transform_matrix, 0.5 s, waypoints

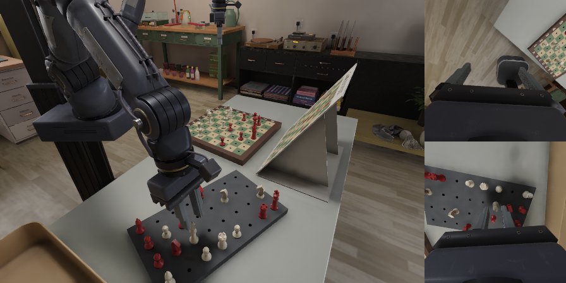R 437 -583 97, 14 -10 -98, -60 -80 0, 27. L 504 308 289, 0 0 -100, 0 -100 0, 110. Base. Camera 492 -877 468, -3 84 -55, 100 2 -2
right matrix: 0.789 -0.597 0.144 0.437 -0.588 -0.802 -0.104 -0.583 0.177 -0.003 -0.984 0.097; gripper: 0.027
left matrix: 1.000 0.000 -0.002 0.504 0.000 -1.000 0.000 0.308 -0.002 0.000 -1.000 0.289; gripper: 0.110
base: 0.000 0.000 0.000

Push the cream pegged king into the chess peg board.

right matrix: 0.791 -0.596 0.141 0.437 -0.587 -0.803 -0.104 -0.582 0.175 -0.001 -0.985 0.055
left matrix: 1.000 0.000 -0.001 0.504 0.000 -1.000 -0.001 0.309 -0.001 0.001 -1.000 0.289
